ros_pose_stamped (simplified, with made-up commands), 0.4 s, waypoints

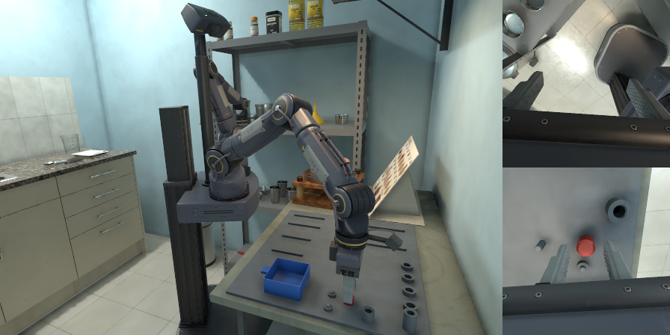R 380 -648 42, 0 0 -100, -41 -91 0, 44. L 98 412 211, 0 0 -100, 30 -95 0, 110. Base. Camera 180 -1244 503, -2 97 -25, 100 1 -5
right_pose: {position: {x: 0.3796, y: -0.6478, z: 0.0422}, orientation: {x: 0.978, y: -0.208, z: 0.000, w: 0.001}}
right_gripper: {position: 0.0441}
left_pose: {position: {x: 0.0976, y: 0.4123, z: 0.2111}, orientation: {x: -0.988, y: -0.153, z: -0.002, w: 0.001}}
left_gripper: {position: 0.1100}
base: {forward: 0.0000, left: 0.0000, turn_left: 0.000}

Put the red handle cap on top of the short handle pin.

right_pose: {position: {x: 0.3798, y: -0.6469, z: 0.0234}, orientation: {x: 0.977, y: -0.212, z: 0.000, w: 0.000}}
left_pose: {position: {x: 0.0975, y: 0.4122, z: 0.2111}, orientation: {x: -0.988, y: -0.153, z: -0.002, w: 0.001}}
base: {forward: 0.0002, left: 0.0000, turn_left: 0.000}
